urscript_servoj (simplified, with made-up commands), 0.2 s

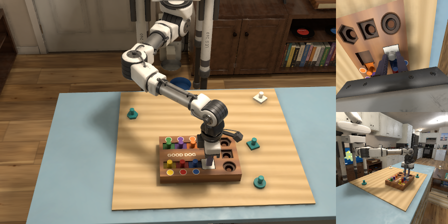R joints 32 95 -89 81 94 -92 -42, 825 89 82, 0 0 -100, 100 1 0, 24. Torso joints 602. Base. Camera 1606 -74 1093, -71 2 -71, 3 100 0
servoj([0.5598, 1.6495, -1.5501, 1.4152, 1.6492, -1.6025, -0.7279])
rq_move(200)
set_torso([0.602])
set_base([0.000, 0.000, 0.0000])

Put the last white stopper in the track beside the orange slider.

servoj([0.5639, 1.6771, -1.5088, 1.4651, 1.6744, -1.6426, -0.7031])
rq_move(177)
